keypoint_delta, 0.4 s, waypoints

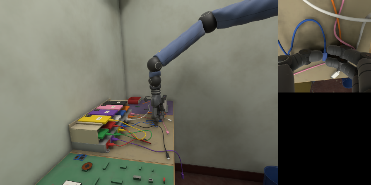R 104 391 825, 5 100 -3, 44 0 90, 6, tips 0 -15 159, 15 14 160, -15 12 160. Base. Camera 1200, -1 23 97, 100 5 0

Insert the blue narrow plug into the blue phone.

R498503495504501507505498516t500500500i500500500m500506504 B500500500
